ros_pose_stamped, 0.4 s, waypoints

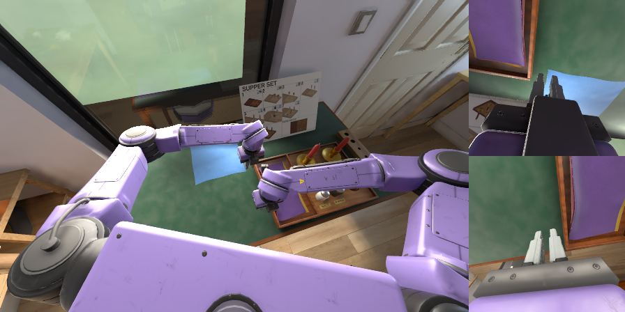R 291 -70 90, -1 -1 -100, 42 -91 1, 15. L 456 4 88, 1 -2 -100, -42 91 -2, 15. Base. Head 10 58. Camera 118 12 688, 52 9 -85, 17 -99 0
right_pose: {position: {x: 0.2914, y: -0.0702, z: 0.0900}, orientation: {x: 0.976, y: 0.215, z: -0.004, w: 0.005}}
right_gripper: {position: 0.0150}
left_pose: {position: {x: 0.4555, y: 0.0045, z: 0.0884}, orientation: {x: -0.215, y: 0.977, z: -0.009, w: 0.005}}
left_gripper: {position: 0.0151}
base: {forward: 0.0000, left: 0.0000, turn_left: 0.000}
head: {pan: 0.172, tilt: 1.011}

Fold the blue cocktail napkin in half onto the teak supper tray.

right_pose: {position: {x: 0.2972, y: -0.0488, z: 0.1078}, orientation: {x: 0.977, y: 0.215, z: -0.004, w: -0.001}}
left_pose: {position: {x: 0.4611, y: 0.0259, z: 0.1059}, orientation: {x: -0.215, y: 0.977, z: -0.001, w: 0.001}}
head: {pan: 0.171, tilt: 1.011}
